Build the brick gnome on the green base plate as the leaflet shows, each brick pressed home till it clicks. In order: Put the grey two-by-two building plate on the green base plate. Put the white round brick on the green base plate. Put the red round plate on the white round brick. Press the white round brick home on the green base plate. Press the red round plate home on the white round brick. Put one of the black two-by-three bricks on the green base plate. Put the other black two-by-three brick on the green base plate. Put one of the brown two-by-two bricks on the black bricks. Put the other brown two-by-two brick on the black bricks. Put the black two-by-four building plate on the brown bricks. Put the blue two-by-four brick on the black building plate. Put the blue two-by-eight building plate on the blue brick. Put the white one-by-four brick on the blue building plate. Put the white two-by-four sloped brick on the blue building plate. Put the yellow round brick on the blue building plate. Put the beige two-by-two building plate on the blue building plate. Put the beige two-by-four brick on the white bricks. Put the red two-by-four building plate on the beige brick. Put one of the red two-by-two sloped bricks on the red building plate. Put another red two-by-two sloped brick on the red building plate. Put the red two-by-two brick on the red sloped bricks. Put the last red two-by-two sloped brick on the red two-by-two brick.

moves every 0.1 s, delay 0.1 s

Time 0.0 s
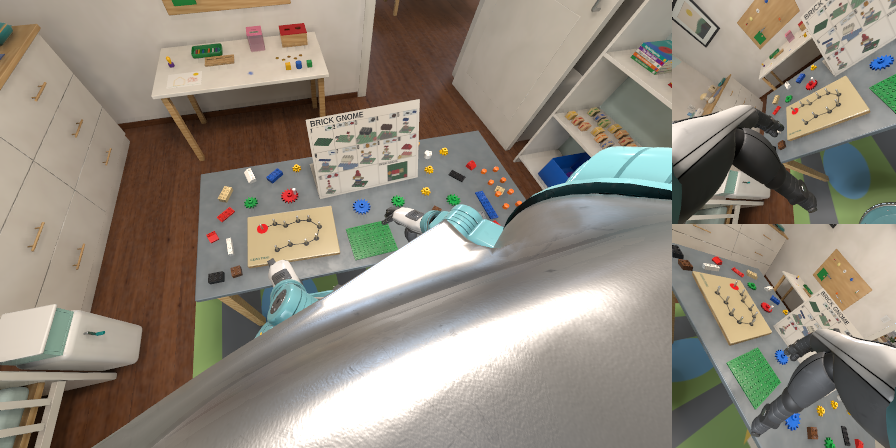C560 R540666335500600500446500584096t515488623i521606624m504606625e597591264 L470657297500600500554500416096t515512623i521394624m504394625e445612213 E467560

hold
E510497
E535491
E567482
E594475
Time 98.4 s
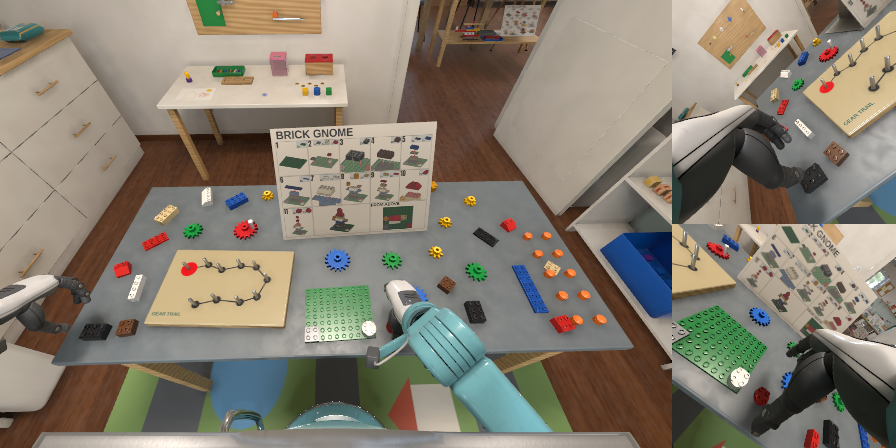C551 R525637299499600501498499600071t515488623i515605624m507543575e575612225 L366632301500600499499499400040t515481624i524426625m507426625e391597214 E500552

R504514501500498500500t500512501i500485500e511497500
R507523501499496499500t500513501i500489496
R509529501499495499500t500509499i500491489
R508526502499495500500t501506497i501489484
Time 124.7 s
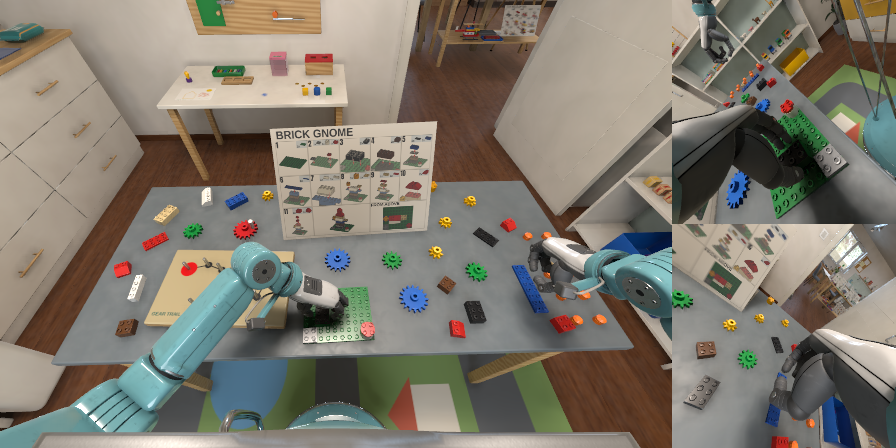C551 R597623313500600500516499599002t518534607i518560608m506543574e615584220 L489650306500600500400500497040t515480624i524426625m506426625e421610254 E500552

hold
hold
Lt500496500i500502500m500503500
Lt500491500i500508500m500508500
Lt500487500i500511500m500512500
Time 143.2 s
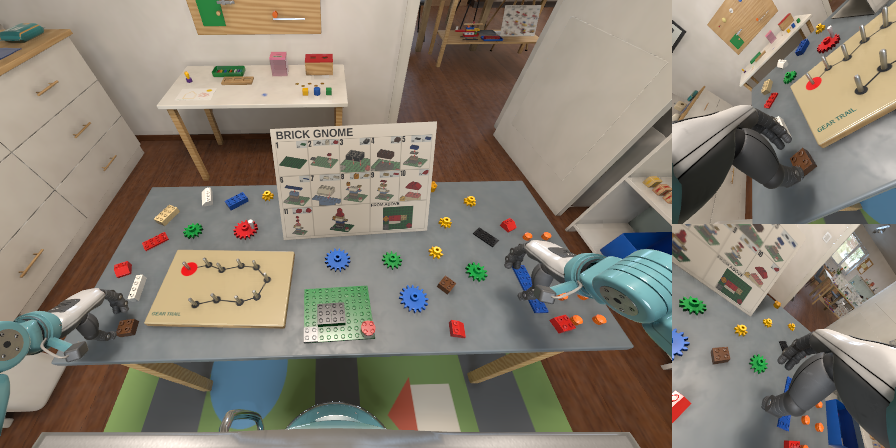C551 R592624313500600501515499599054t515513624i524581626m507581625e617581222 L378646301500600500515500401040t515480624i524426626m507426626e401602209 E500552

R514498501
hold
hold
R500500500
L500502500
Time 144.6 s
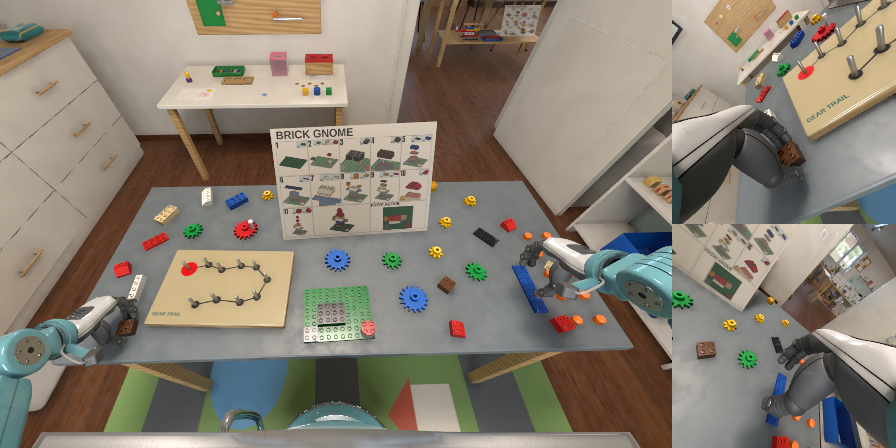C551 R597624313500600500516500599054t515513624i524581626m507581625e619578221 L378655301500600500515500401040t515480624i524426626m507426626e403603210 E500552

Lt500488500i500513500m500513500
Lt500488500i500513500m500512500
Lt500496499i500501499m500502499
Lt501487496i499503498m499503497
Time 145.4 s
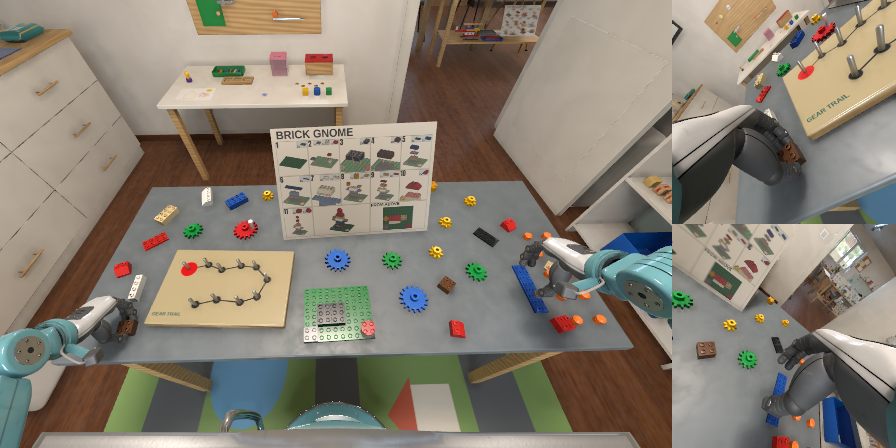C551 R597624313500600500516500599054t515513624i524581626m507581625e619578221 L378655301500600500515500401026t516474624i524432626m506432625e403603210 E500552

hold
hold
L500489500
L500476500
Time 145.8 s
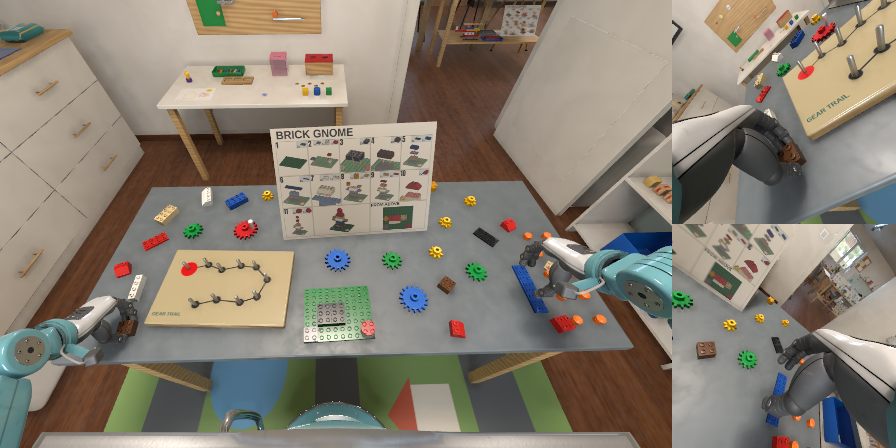C551 R597624313500600500516500599054t515513624i524581626m507581625e619578221 L378655301500600500515500401026t515474624i524433625m507433625e403603210 E500552

L503461500500504501500e489494498
L508451501500508501500e483490499
L524453503500514500500e482489500
L541462504500518499500e485491502
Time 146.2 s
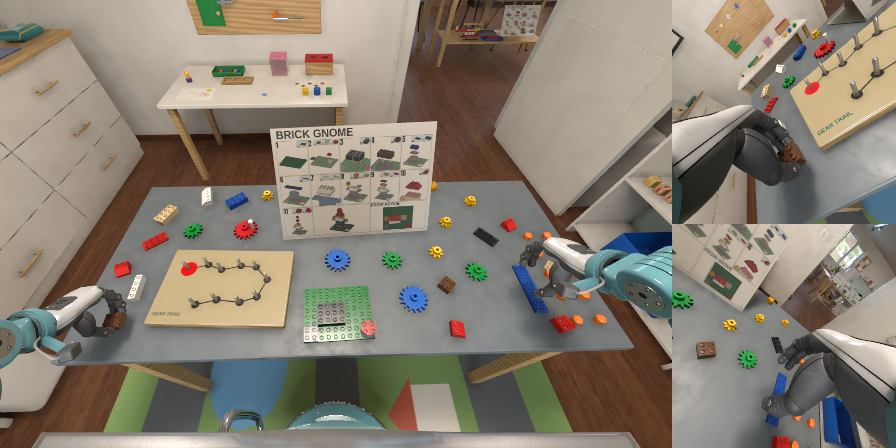C551 R597623313500600500516500599054t515513624i524581626m507581625e619578221 L379640301499600500509500400026t515474624i524433625m507433625e399601209 E500552

L554478504500522499500e491496504
L560491505500524500500e494500508
L563498505500526500500e495502513
L564500505499528499500e494502519
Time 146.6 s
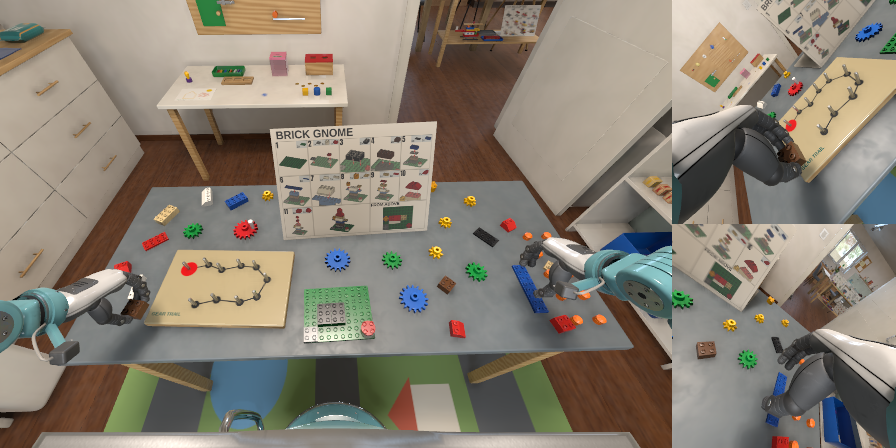C551 R597623313500600500516500599054t515513624i524581626m507581625e619578221 L400629303499600501479500402026t515474624i524433625m507433625e395599210 E500552

L564500506500529499500t503480495e494503525
L564500506500529499500e496505531
L564500506500530499500e500508537
L563500506500530499500e505509542
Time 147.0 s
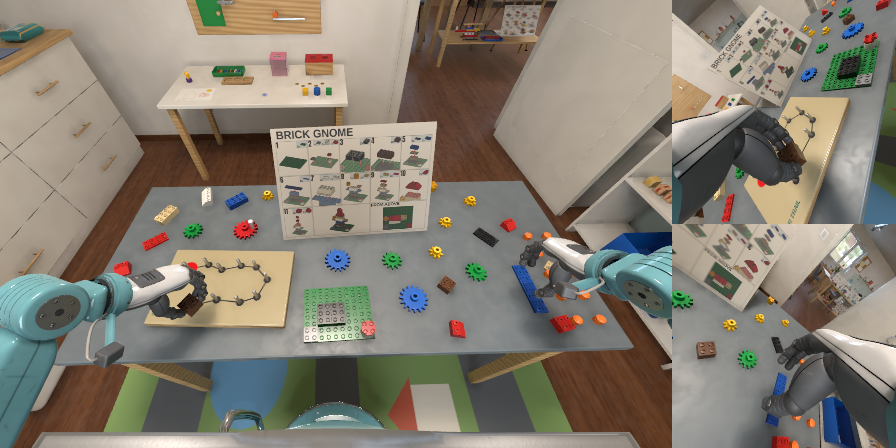C551 R597624313500600500516500599054t515513624i524581626m507581625e619578221 L427629304499600500442500419026t516474625i524433625m507433625e393600220 E500552

L563500506500530499500e512510545
L564500506500529499500e520511548
L565500506500527499500e527511548
L564500506500526500500e533509546
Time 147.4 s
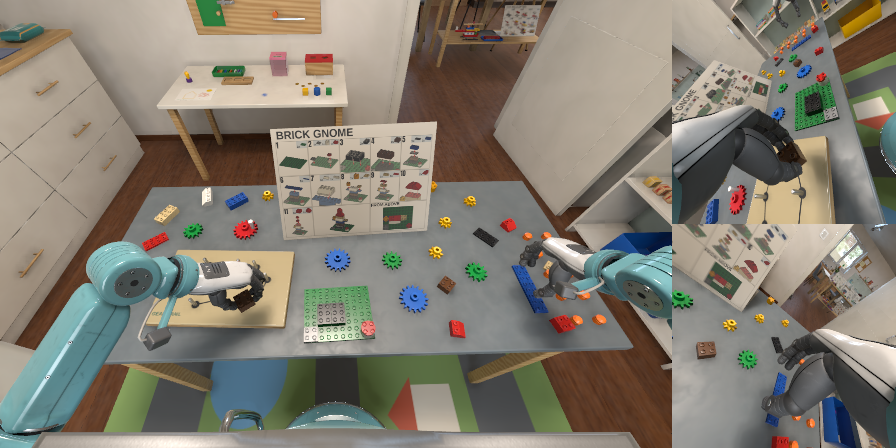C551 R597624313500600500516500599054t515513624i524581626m507581625e619578221 L454629306500600500413500450026t516474625i524433625m507433625e398605239 E500552

L564503506500524500500e537507542
L561508505500521499500e538505536
L549522504500517499500e531504522
L533533503501513499500e522503509
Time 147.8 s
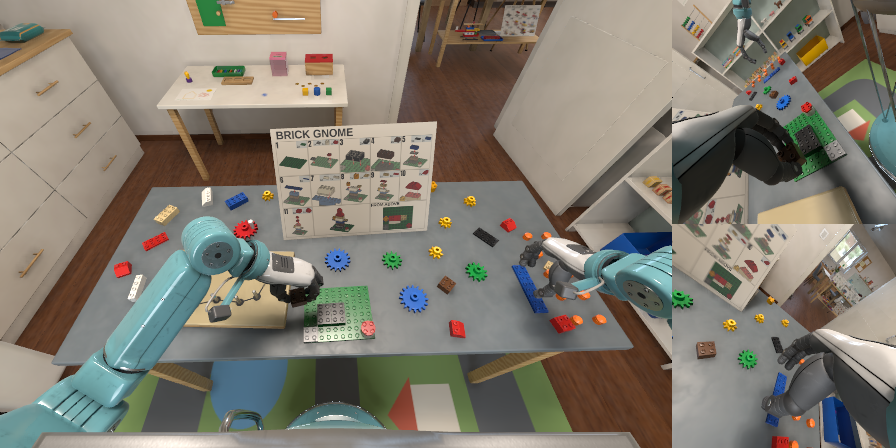C551 R597624313500600500516500599054t515513624i524581626m507581625e619578221 L480631308499600500401499483026t516474625i524433625m507433625e413607257 E500552

L517534501501507499500
L505528500
L500517500
hold
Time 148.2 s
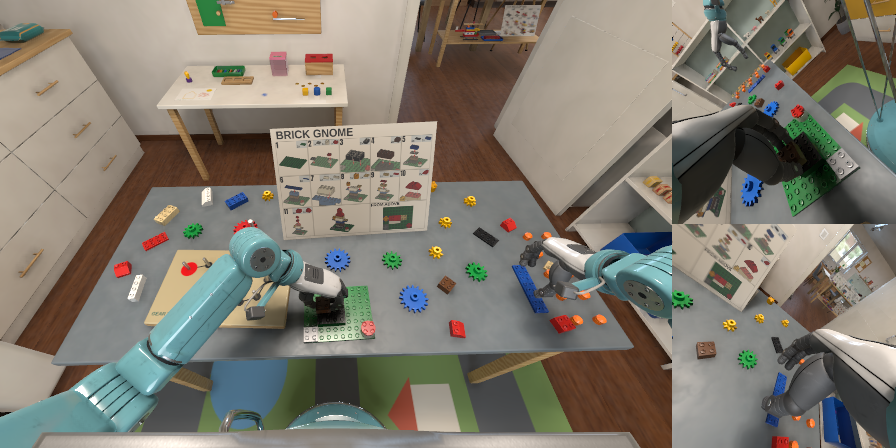C551 R597623313500600500516500599054t515513624i524581626m507581625e619578221 L490644309500600500400500496026t516474625i524433625m507433625e420609258 E500552

hold
hold
L499502500500501500500
L500504499499502500500
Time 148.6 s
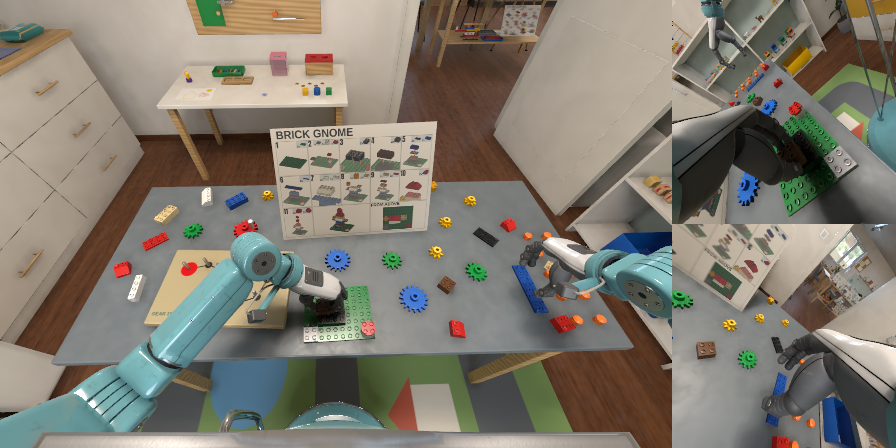C551 R597624313500600500516500599054t515513624i524581626m507581625e619578221 L489645309500600501400500495026t516474625i524433625m507433625e419609258 E500552

L500505499
L500504500
L500504500
L500503500
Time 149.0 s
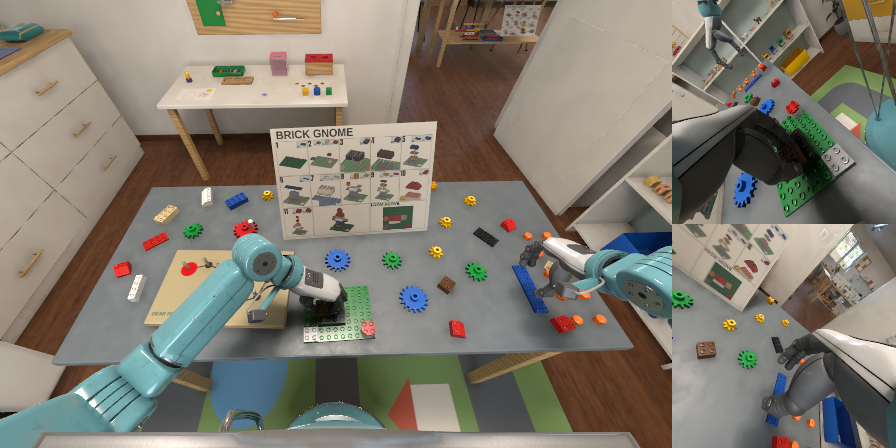C551 R597624313500600500516500599054t515513624i524581626m507581625e619578221 L489647308500600500400500497026t516474625i524433625m507433625e419609258 E500552

L501502500
L502502501t501480494m499509497
hold
L500502500
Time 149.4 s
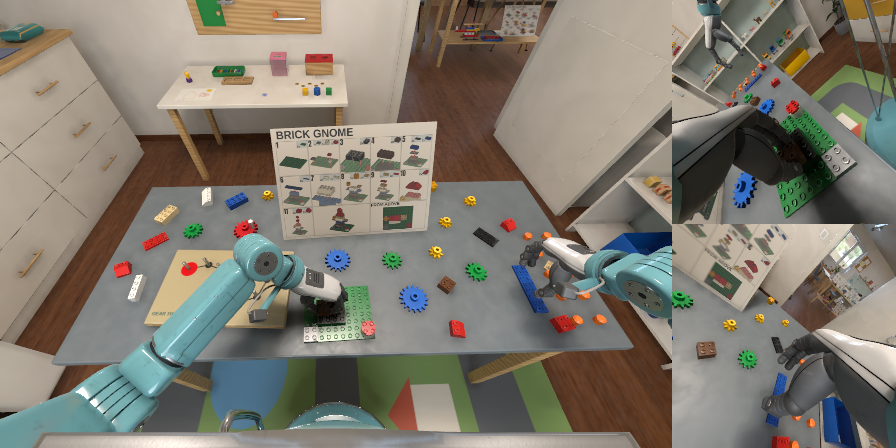C551 R597624313500600500516500599054t515513624i524581626m507581625e619578221 L490647309500600500400500497026t516475625i524433625m507434625e420609258 E500552

L499502499
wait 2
L499504499t503471490i498514496m499513496
L499507499t503466487i497517495m499516494
L498509499t503465486i497518494
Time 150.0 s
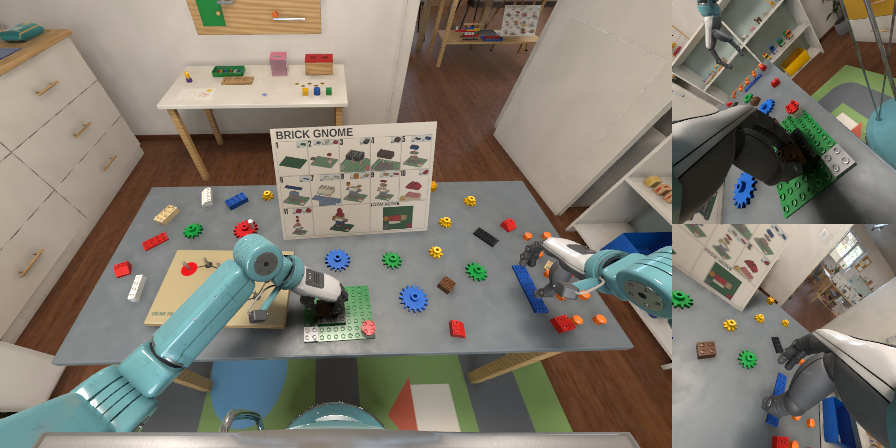C551 R597624313500600500516500599054t515513624i524581626m507581625e619578221 L490647309500600500400500497026t516474624i524433625m507433625e420609258 E500552

L498510499
L498510499t504466486m499517493
L497512499
L497514498
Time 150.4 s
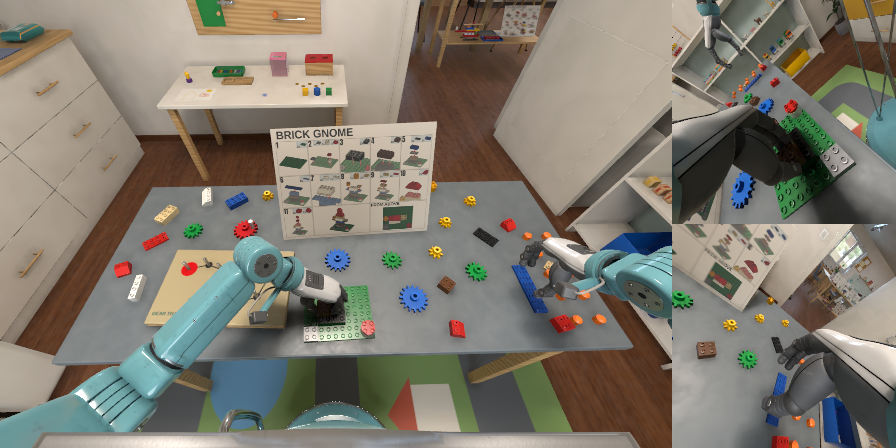C551 R597624313500600501516499599054t515513624i524581626m507581625e619578221 L490649309501600500400501497025t515474624i524433625m506433625e420609258 E500552

hold
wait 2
Rt500505500i500495500m500495500 L498508499500500501500t501482495i499509498m500509497
L499502500t500500501i500501500m500501500
Rt500505500i500495500m500495500 L500501500t500501500i500499500m500499500
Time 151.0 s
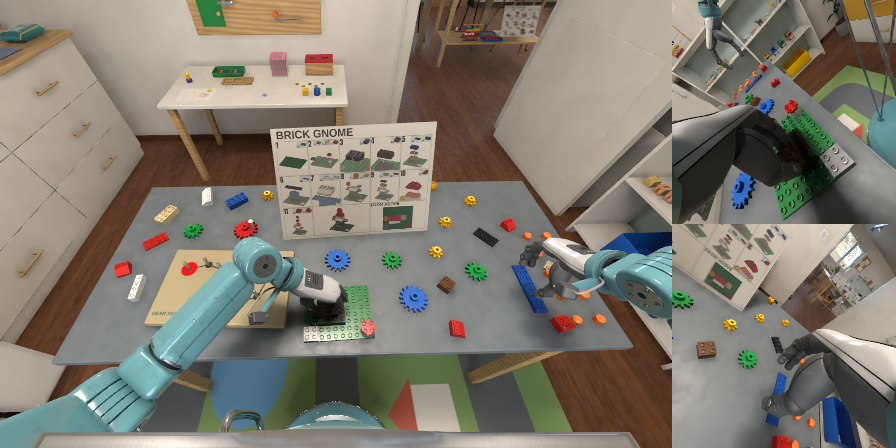C551 R597624313500600501516499599052t515513624i524580626m507580625e619578221 L490649309502600501400502497025t515474624i523433625m506434625e419609257 E500552

Rt500502500i500498500m500499500 L500501500500500500500t500501500i500499500m500499500
Rt501509499i499495499m500496499 Lt500501499i500498500m500498500
R499501501t500501500i500499500m500499500 L499499500t500501500i500497500m500497500
R493505503500495500500t500507499i500496499m500496499 L499490500t500505500i500493500m500494500
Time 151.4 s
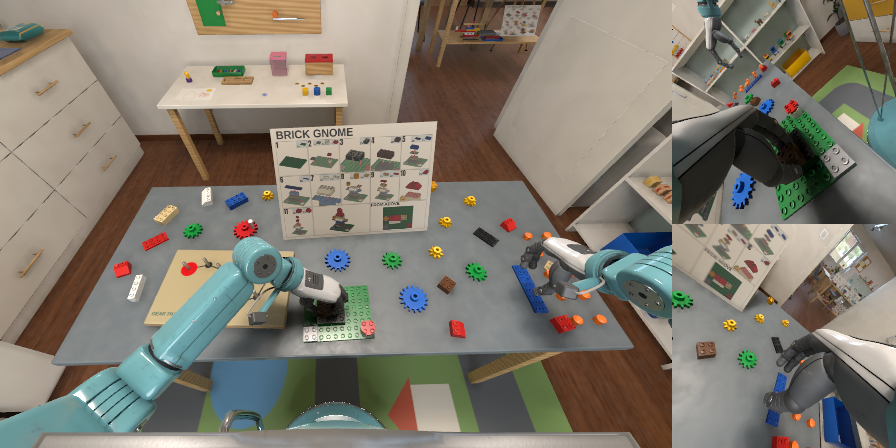C551 R597623313500600500516500599041t515519624i524574625m507575625e619578221 L490648308502600500400502497030t515477624i524432625m506432625e419609257 E500552

R485509506500489500500t499497501i500501501m500500501 L497480500t500503500i500495500
R476513509500481500500i500501500 L484473501500495500500i500498500
R471516511500475500500 L468472503500490500500
R471517511500471500500t500499500 L453478503500483500500
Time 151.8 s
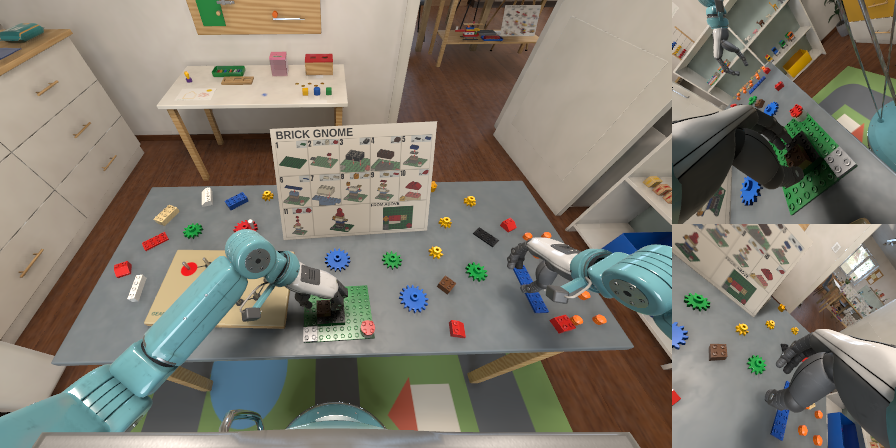C551 R591627316500600500501500600038t515520625i524573626m507574625e620578224 L487641309502600501400502494039t515480624i524426625m506426625e416608258 E500552

R472516510500469500500 L445485503500476501500e469496471
R473516510500469500500 L443489504500471501500e472496465
R472517511500470501500 L444492504499468500500e476495464
R470520512500472501500 L446493504499468500500e481495465
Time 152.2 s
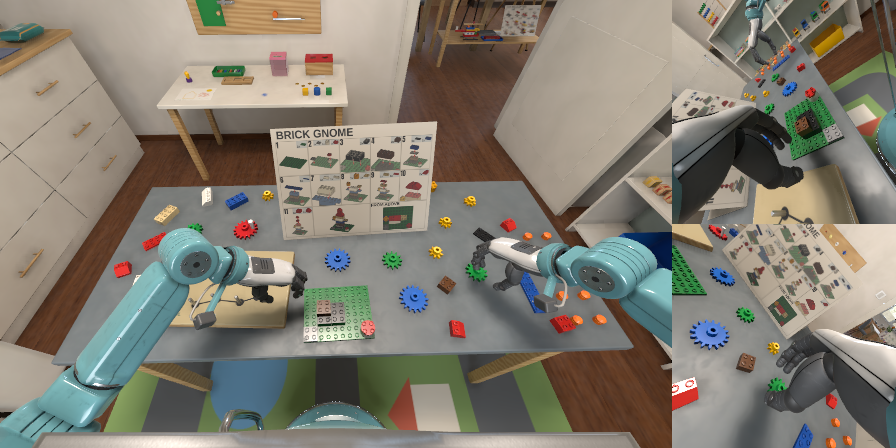C551 R579634320501600500458500591040t515519625i524574625m507574626e621577234 L465634311501600502407501463039t515480624i524426625m506426625e404606247 E500552

R470522512500476500500 L447493504500468501500e487496468
R479522508500486500500 L449493503500468501500e492497471
R489519504501495500500 L450494503500467501500e497499474
R496511501 L450493503499467501500e501499478
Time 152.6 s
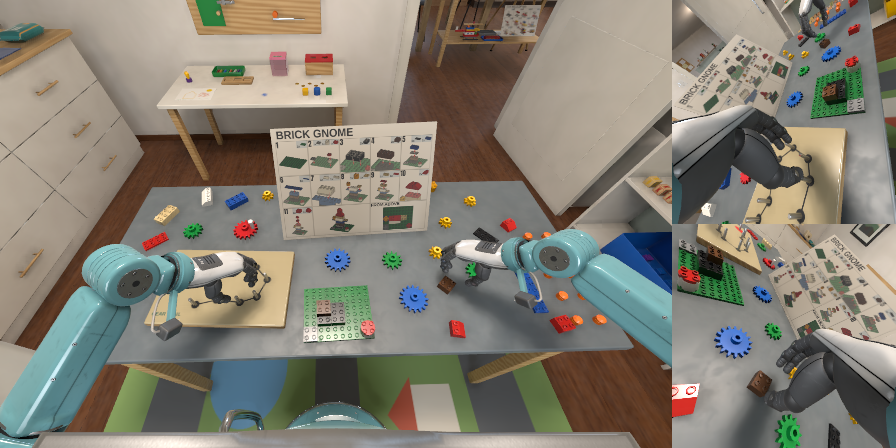C551 R568643325500600500431500573040t515519625i524574625m507574626e615584244 L443630312501600501434501425039t515480624i524426625m506426625e397604233 E500552

R500504500500500500500 L448493503499468501500e504500483
L445493504500468501500t500499500
L444493504500469500500
R500500500 L446493504499473500500
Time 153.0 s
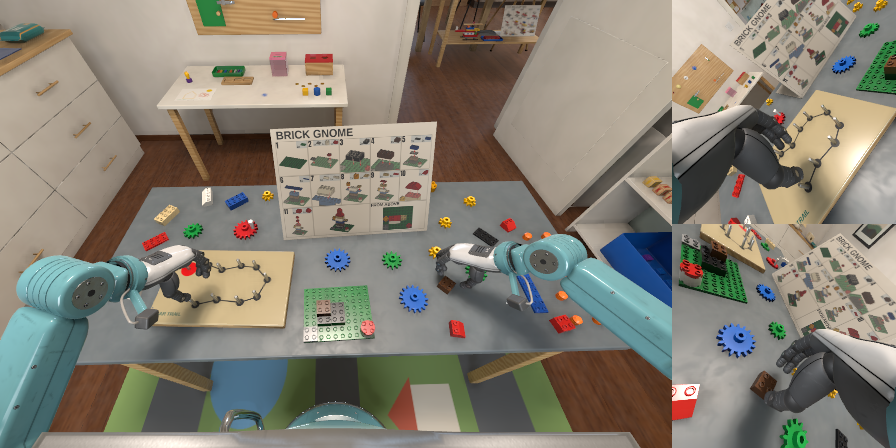C551 R567646325500600500431500572040t515519625i524574625m507574626e613586245 L421627314500600500476500403039t515480624i524426625m506426625e398604226 E500552

L450494504499478501500
L461495503500484501500
L472496502500490501500
L486498501
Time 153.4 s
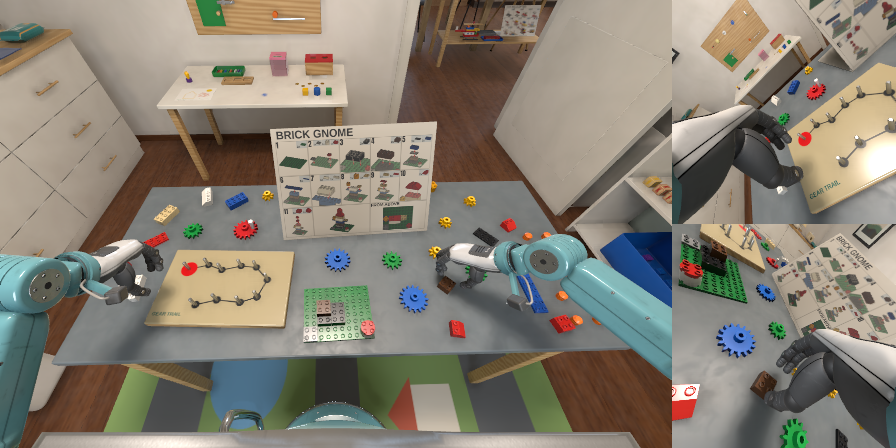C551 R567646325500600500431500572040t515519625i524574625m507574626e613586245 L400624316500600500509500400038t515479624i524426625m506426625e397604225 E500552

hold
L500500500500500500500
L500500500
R500502500
R499509500
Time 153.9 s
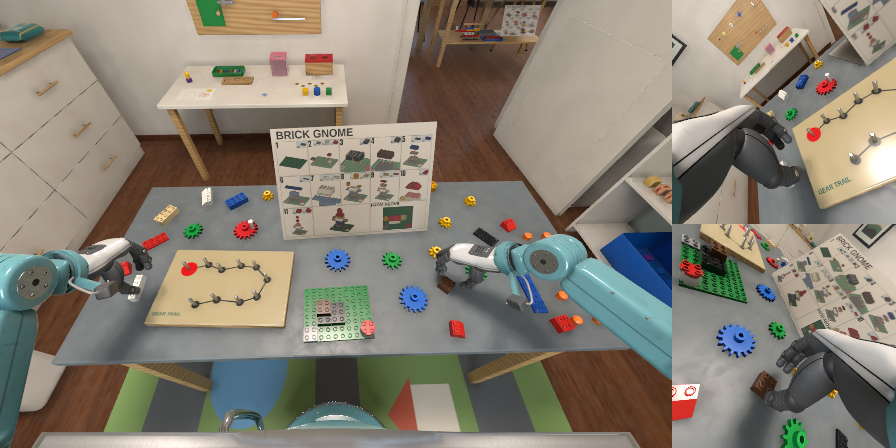C551 R567646325500600500431500572040t515519625i524574625m507574626e613586245 L396624316500600500513500401038t515479624i524426625m506426625e396603226 E500552

R499518500
R500521500
R500519499
R500511499
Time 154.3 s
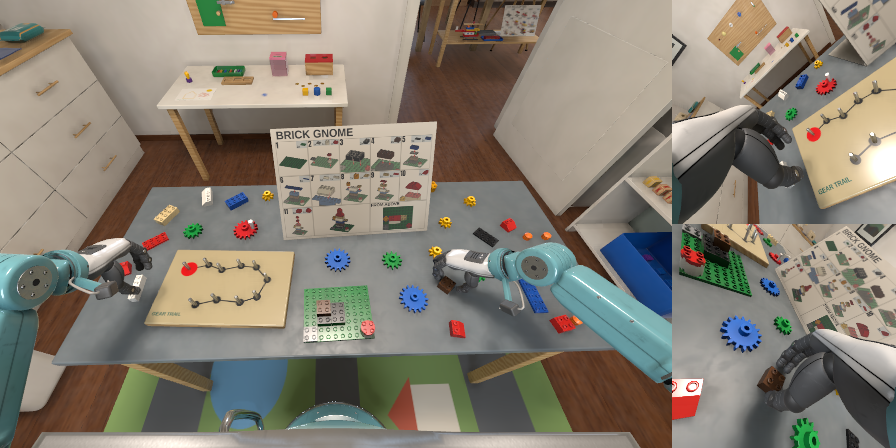C551 R567653325500600500431500572040t515519625i524574625m507574626e611588245 L396624316500600500513500401038t515479624i524426625m506426625e396603226 E500552

R500504500
hold
Rt500503500i500498500m500497500
Rt500509500i500492500m500491500
Rt500513500i500489500m500487500
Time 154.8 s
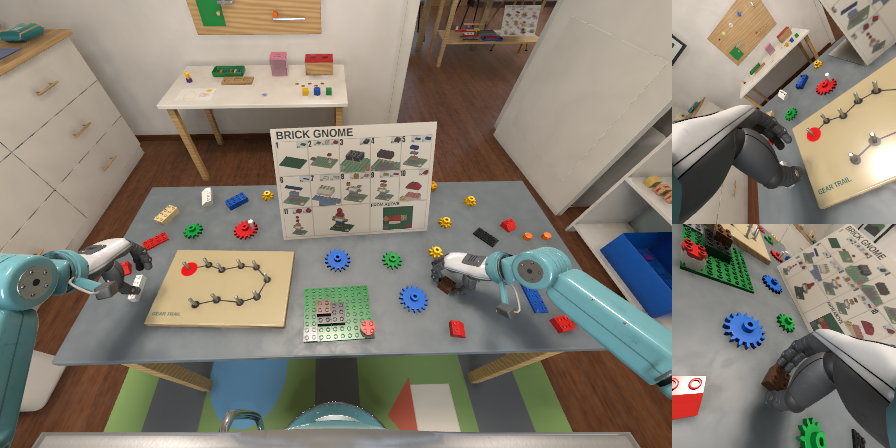C551 R566655325500600500431500572039t515520625i524574625m507574626e610589245 L396624316500600500513500401038t515479624i524426625m506426625e396603226 E500552

Rt500512500i500488500m500488500
Rt501504499i500500499m500498499
Rt501512496i499498498m499497496
Rt502519493i499495497m499493495
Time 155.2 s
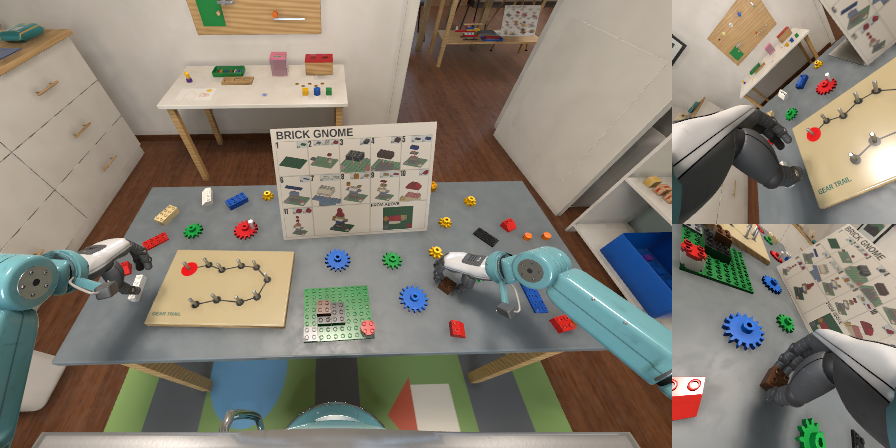C551 R566655325500600500431500572028t515524626i524567626m507566627e610589245 L396624316500600500513500401038t515479624i524426625m506426625e396603226 E500552

R500500500t502519494i499492498m499491496
Ri499491498m500490497
hold
hold
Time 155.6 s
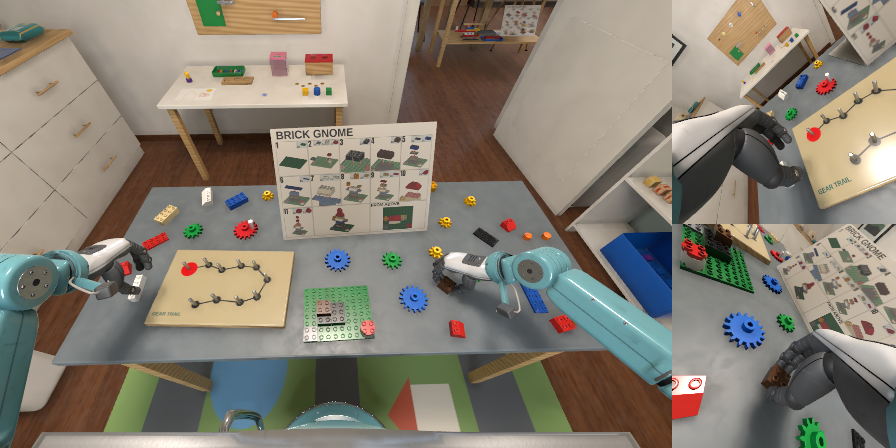C551 R566655325500600500431500572026t515527624i524568625m506568625e610589245 L396624316500600500513500401038t515479624i524426625m506426625e396603226 E500552

R500490500t501518495
R497479499
R486471497500502500500
R471471493500506500500
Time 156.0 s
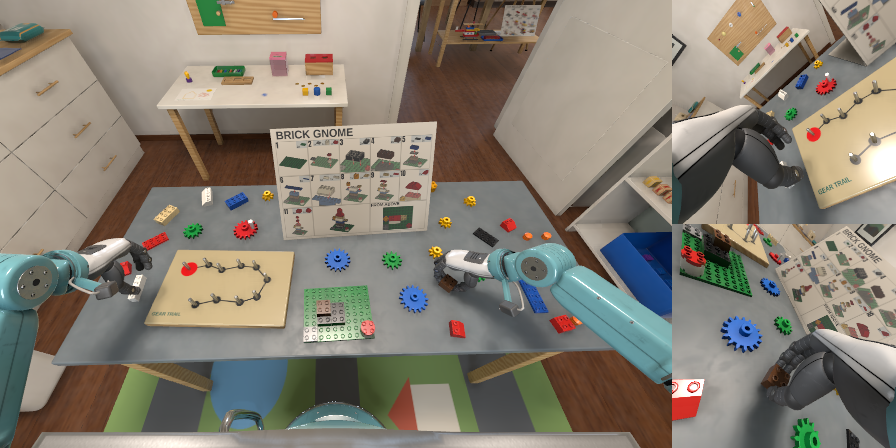C551 R566651325500600500431500572026t515527624i524568625m507568625e612588245 L396624316500600500513500401038t515479624i524426625m506426625e396603226 E500552

R456478489500511500500
R446487486500516500500e471530495
R442492485500520500500e458539494
R442494485500522500500e448540494
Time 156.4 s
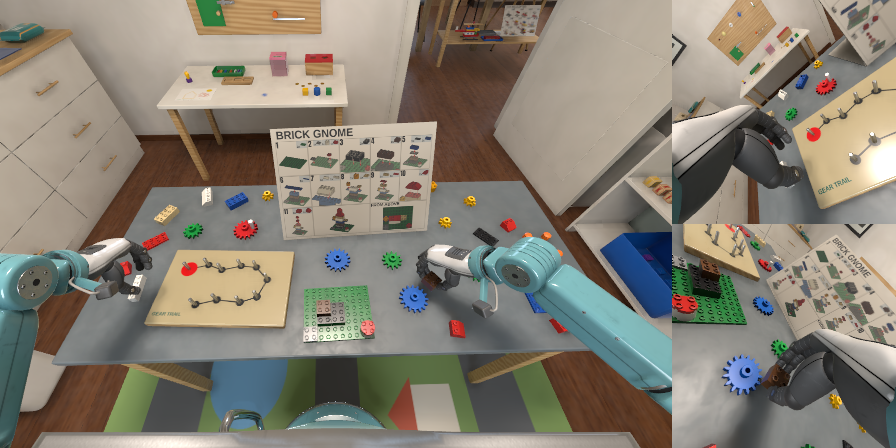C551 R549641321500600500442500582026t515527624i524568625m507568625e606594244 L396624316500600500513500401038t515479624i524426625m506426625e396603226 E500552

R442495486500522500500
R442495486501522500500
R441495485501521500500
R442497485500520500500e439516502
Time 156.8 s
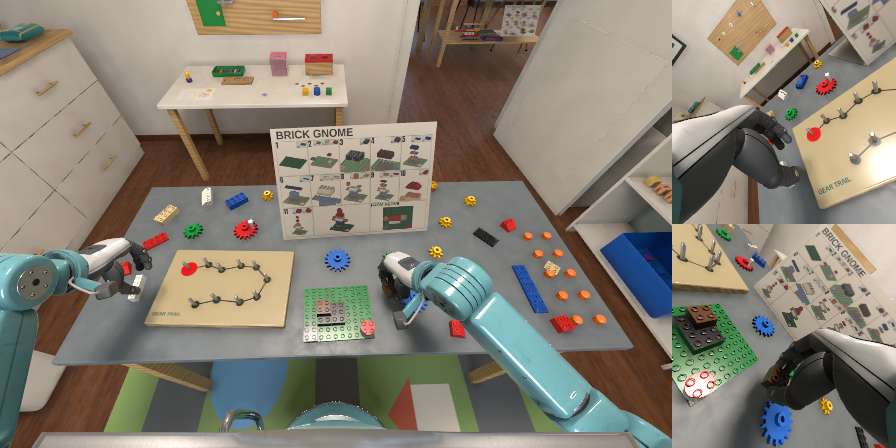C551 R525639315500600500471500596026t515527624i524568625m507568625e582609242 L396624316500600500513500401038t515479624i524426625m506426625e396603226 E500552

R447503487500515500500e452508507
R456510490501510499500e462504503
R473517493500505500500e478502497
R489519497500502500500e494500496
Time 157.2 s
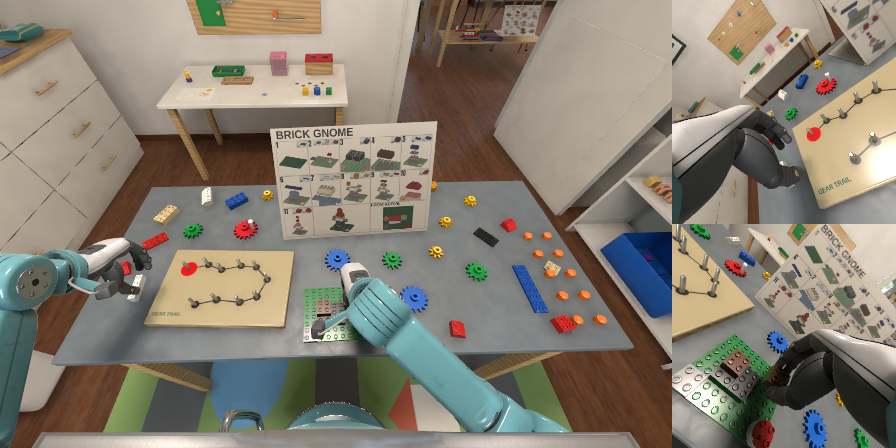C551 R502640310500600500494500600026t515527624i524568625m507568625e560614243 L396624316500600500513500401038t515479624i524426625m506426625e396603226 E500552

R499513499e501500497
R501505500
hold
hold
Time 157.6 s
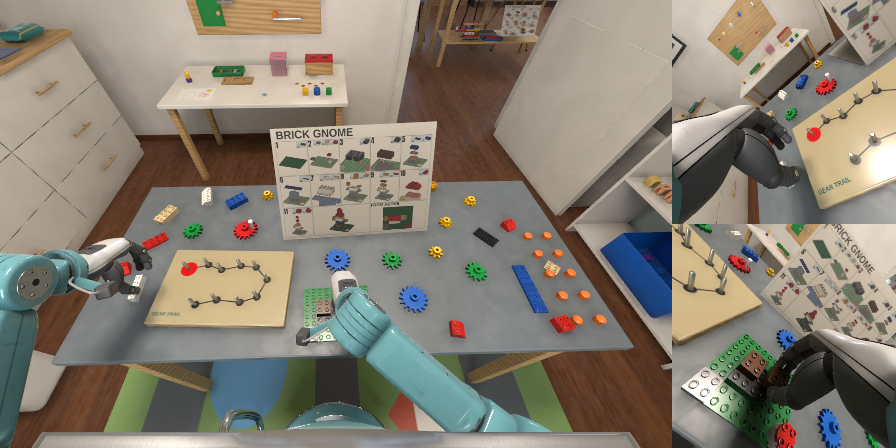C551 R500645309500600500496500600026t515527624i524568625m507568625e558614242 L396624316500600500513500401038t515479624i524426625m506426625e396603226 E500552

R496502500500499501500
R492504500500498501500
R493504500
R497504500
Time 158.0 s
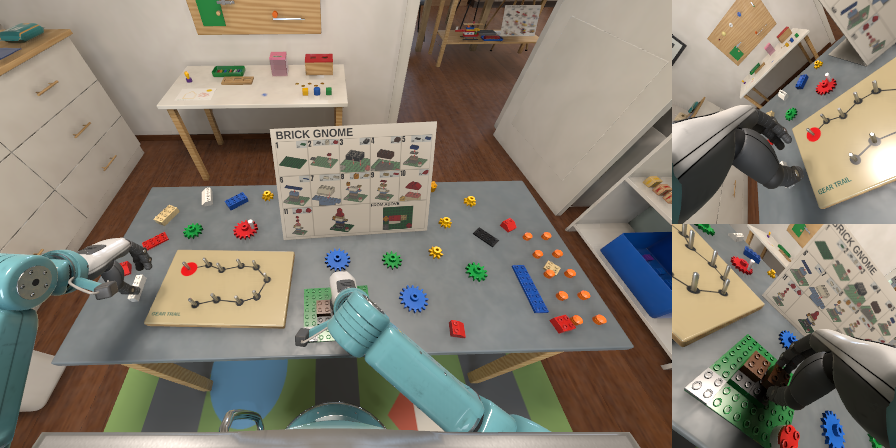C551 R498646309500600500494500600026t515527624i524568625m507568625e558614242 L396624316500600500513500401038t515479624i524426625m506426625e396603226 E500552

R500504500
R500504500
R501502501
R501501502
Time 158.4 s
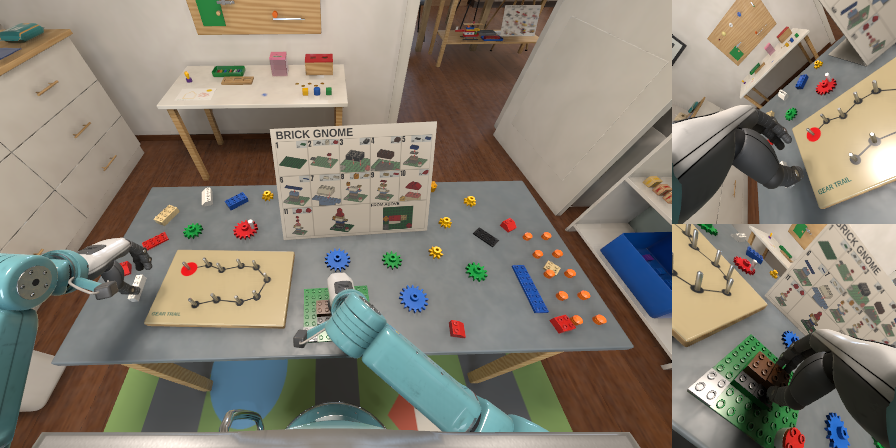C551 R497647309499600500494500600026t515527624i524568625m507568625e557614242 L396624316500600500513500401038t515479624i524426625m506426625e396603226 E500552

hold
R500501500
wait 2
R500503499t503526491i498487496m499486494
R501506499t503531488i498484495m498483493
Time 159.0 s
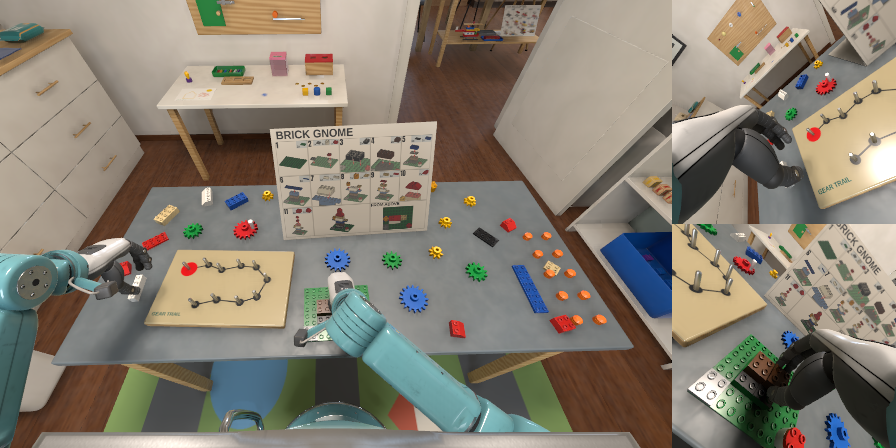C551 R497647310499600500494500600026t515527624i524568625m507568625e558614242 L396624316500600500513500401038t515479624i524426625m506426625e396603226 E500552

R501508498t504532488
R502510498
R502511498i498484495
R502512497
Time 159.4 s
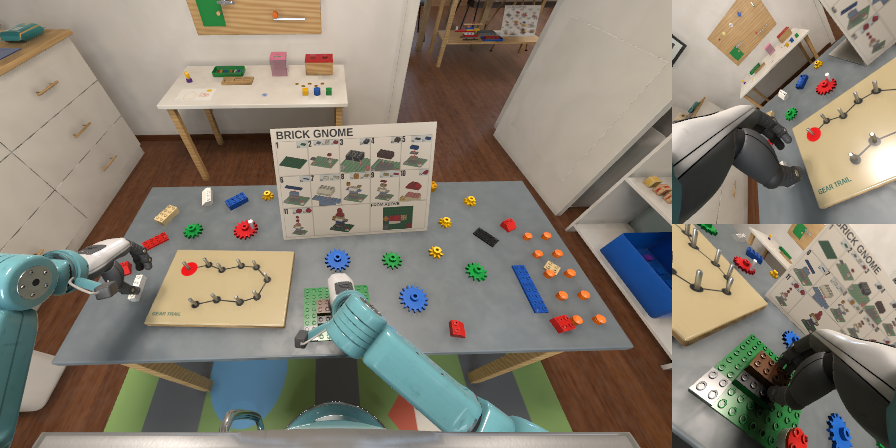C551 R497648310499600501494499600025t515527624i524568625m506567625e558614241 L396624316500600500513500401038t515479624i524426625m506426625e396603226 E500552

R502514497
R503515497
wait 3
R503516497
R503517497
R503518497
hold
hold
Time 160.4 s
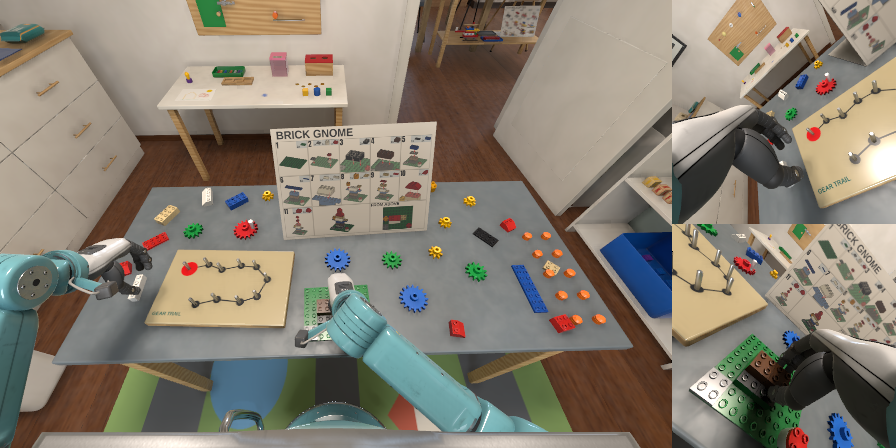C551 R497649310498600501494499600025t514527624i524568625m505567625e558614242 L396624316500600500513500401038t515479624i524426625m506426625e396603226 E500552

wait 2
R500500501500500500500t502517495i499492498m500491497
R500499501501500500500t499500500i500499500m500499500
R500500501t500499500i500501500m500501500
R501500499t500499500i500502500m500502500
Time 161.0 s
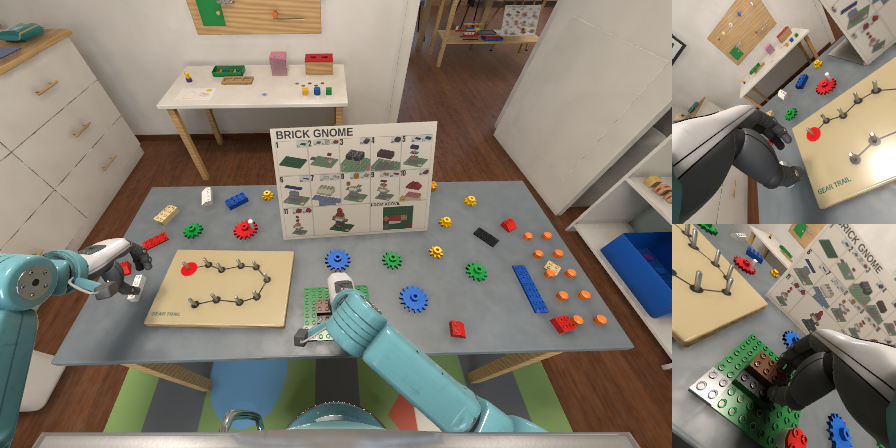C551 R497648309499600500494500600027t515526624i524568625m506568625e557614241 L396624316500600500513500401038t515479624i524426625m506426625e396603225 E500552

Rt500499500i500502500m500502500
R500498501t500498500i500502500m500502500
R500490500t500496500i500503500m500503500
R500480500t500497500i500501500
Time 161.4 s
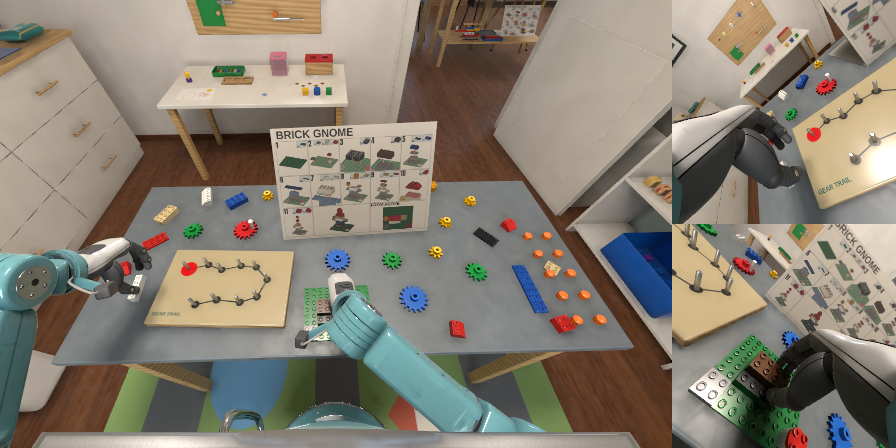C551 R497648309499600501494499600032t514524624i524571625m506571625e558614241 L396624316500600500513500401038t515479624i524426625m506426625e396603226 E500552

R500474500t500497500
R500474500i500501500
R499483500t501499500i500501500
Rm501500500
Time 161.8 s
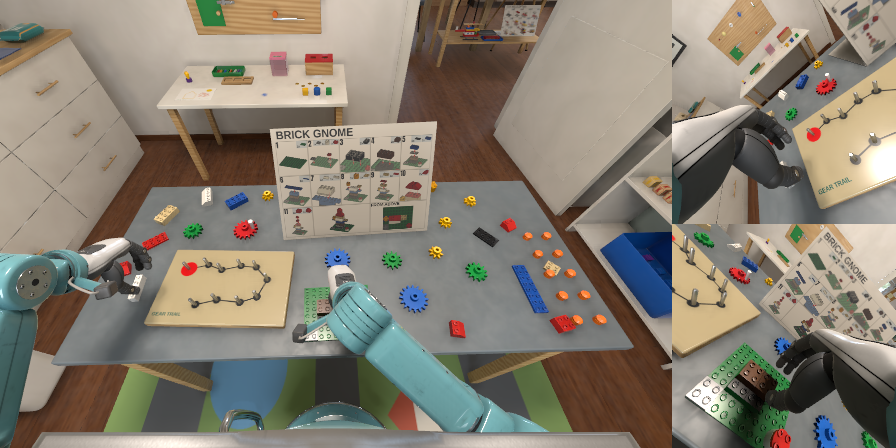C551 R498638310498600502494498600037t514521624i524572625m506573625e556614242 L396624316500600500513500401038t515479624i524426625m506426625e396603226 E500552

hold
hold
Rt500499501i500502501
Rt500492502i499510502m499491495
Rt500481502i496519502m498475477
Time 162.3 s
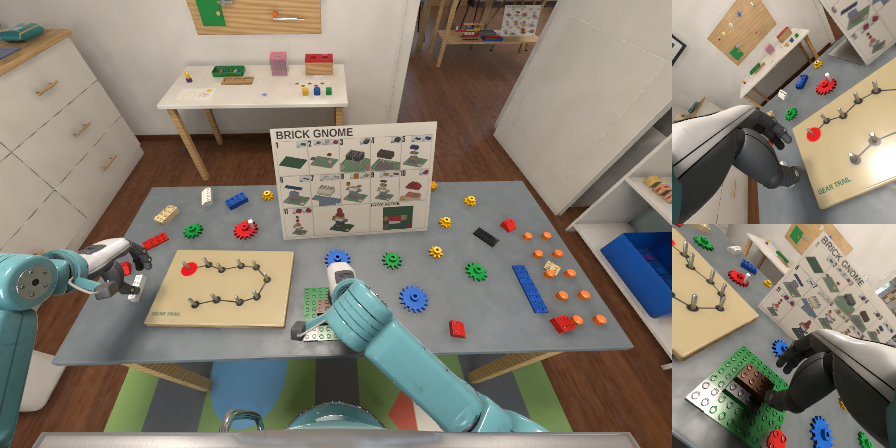C551 R497637310498600502494498600038t515520624i524574625m507573625e555614243 L396624316500600500513500401038t515479624i524426625m506426625e396603226 E500552

Rt500474499i495526498m499474462
Rt500477497i494521497m503483460
Ri495513497m501494476
Rt500493498m500499488
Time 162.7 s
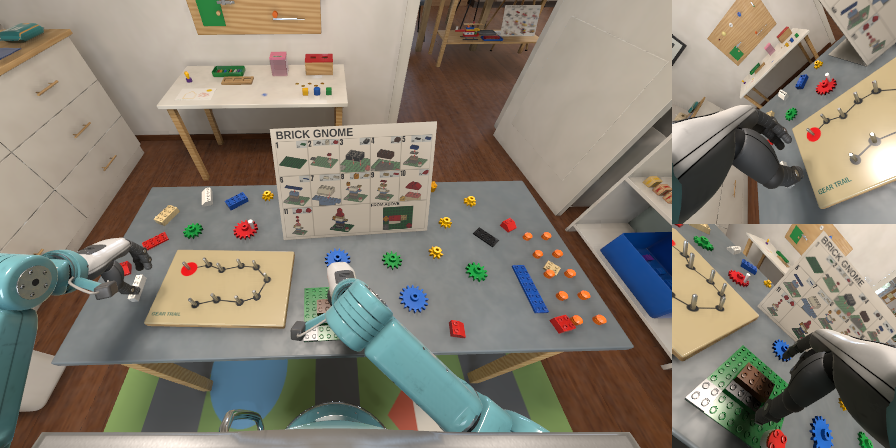C551 R497637310498600502494498600063t515495625i519601625m506545587e555614243 L396624316500600500513500401038t515479624i524426625m506426625e396603226 E500552

Rm500500495
hold
R506500503500501500500t500509501i499495501
R515501508500502500500t500515501i499490501e514499506
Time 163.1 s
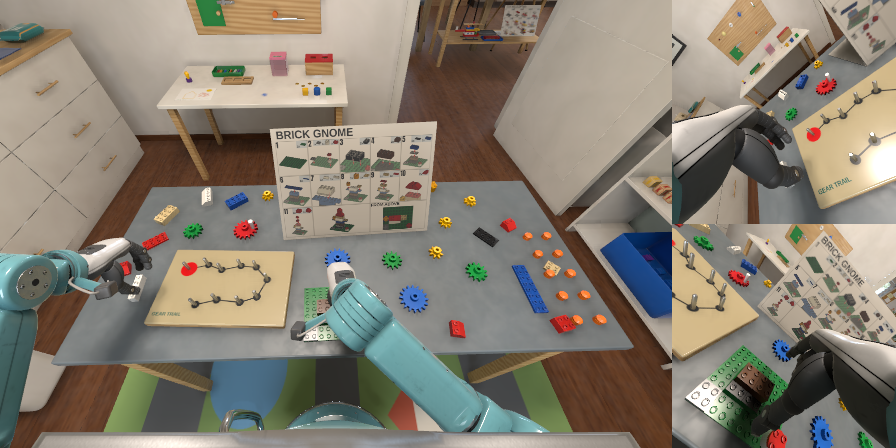C551 R497637310498600502494498600071t515488623i516604624m506544575e555614243 L396624316500600500513500401038t515479624i524426625m506426625e396603226 E500552

R527502514500504500500t500515499i500488501e527496513
R540502520500507500500t500512493i500492498e532495513
R549502525500510500500t500512486i500492491e527496504
R553502527500512500500t501510485i501489484e520497499
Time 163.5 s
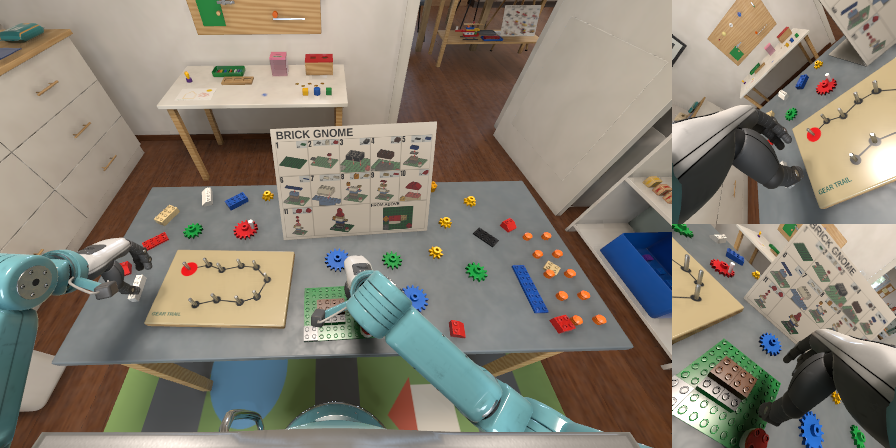C551 R508638315499600502500498600046t515506622i515590626m506543575e565612247 L396624316500600500513500401038t515479624i524426625m506426625e396603226 E500552

R555503528500513500500t500504491i501490484
R556503528500514499500t500505495i500497493
R556503528500516499500i500497497
R555503528500517499500t500503500m500500499
